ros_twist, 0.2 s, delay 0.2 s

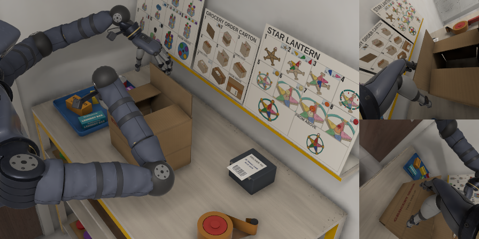R 409 71 1090, 34 -5 -94, -8 99 -8, 96, tips 15 -13 123, 21 106 124, 4 106 125, -13 107 122, -28 104 102. L 622 227 1097, 6 -8 -99, -62 78 -10, 96, tips 15 12 123, 21 -106 124, 4 -106 125, -12 -106 122, -28 -104 102. Base. Camera 28 -1054 1993, 38 69 -62, 88 -48 0

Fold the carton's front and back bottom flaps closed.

right_twist: {linear: {x: 0.148, y: 0.012, z: -0.021}, angular: {x: -0.04, y: 0.33, z: 0.03}}
right_gripper: {position: 0.096}
right_thumb: {thumb_x: 0.000, thumb_y: 0.000, thumb_z: 0.000}
right_index: {index_x: 0.000, index_y: 0.000, index_z: 0.000}
right_middle: {middle_x: 0.000, middle_y: 0.000, middle_z: 0.000}
right_ring: {ring_x: 0.000, ring_y: 0.000, ring_z: 0.000}
right_little: {little_x: 0.000, little_y: 0.000, little_z: 0.000}
left_twist: {linear: {x: -0.135, y: -0.008, z: -0.028}, angular: {x: 0.20, y: 0.15, z: 0.03}}
left_gripper: {position: 0.096}
left_thumb: {thumb_x: 0.000, thumb_y: 0.000, thumb_z: 0.000}
left_index: {index_x: 0.000, index_y: 0.000, index_z: 0.000}
left_middle: {middle_x: 0.000, middle_y: 0.000, middle_z: 0.000}
left_ring: {ring_x: 0.000, ring_y: 0.000, ring_z: 0.000}
left_little: {little_x: 0.000, little_y: 0.000, little_z: 0.000}
cmd_vel: {linear: {x: 0.000, y: 0.000}, angular: {z: 0.00}}
